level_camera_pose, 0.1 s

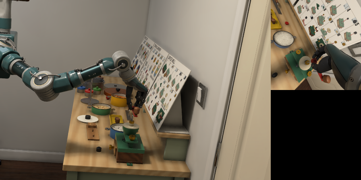R 50 448 1443, 1 99 -11, 81 6 59, 14, tips 15 31 124, 24 61 125, 6 60 125, -10 43 56, -22 42 51. Camera 676, 3 25 97, 99 -13 0
R513612611501599489581506559014t500500500i500500500m500500500r500500500l500500500

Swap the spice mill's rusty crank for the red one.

R513613611501599488581506559000t501513496i499495498m500492497r500499500l501500500
